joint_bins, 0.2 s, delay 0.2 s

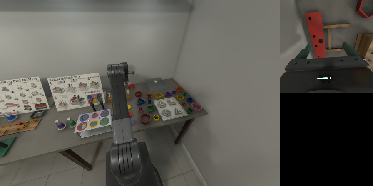R joints 3 69 32 0 75 88, 800 -106 73, 7 0 -100, -100 2 -7, 110. Torso joints 474. Base. Camera -85 -23 685, 74 -20 -65, -27 -96 0

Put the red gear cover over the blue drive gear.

128 136 119 128 129 128 254 128 128 128 128
